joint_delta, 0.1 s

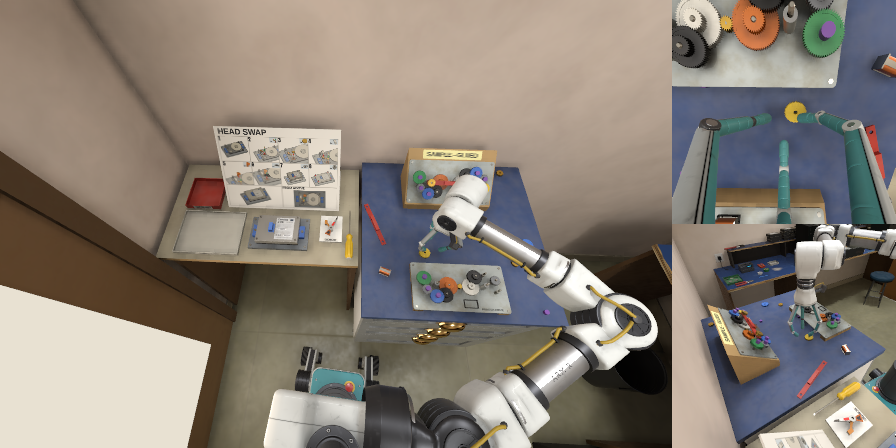R joints 103 58 -95 117 95 -90 -6, 542 -260 32, -1 0 -100, 42 91 0, 46, tips 0 -29 199, 25 15 200, -25 15 200. Torso joints 297. Base. Camera 110 0 908, 47 7 -88, 13 -99 -1

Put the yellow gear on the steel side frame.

R499500502529499503606499t500500500i500499500m500500500
